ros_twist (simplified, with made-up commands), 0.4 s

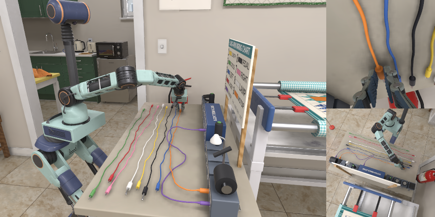R 481 484 27, -13 57 -81, -97 -24 -1, 15. Base. Camera 918 -838 548, -37 86 -35, 92 39 0

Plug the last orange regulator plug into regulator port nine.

twist: {linear: {x: 0.042, y: -0.150, z: 0.131}, angular: {x: 0.00, y: 0.01, z: -0.60}}
gripper: {position: 0.000}
cmd_vel: {linear: {x: 0.000, y: 0.000}, angular: {z: 0.000}}
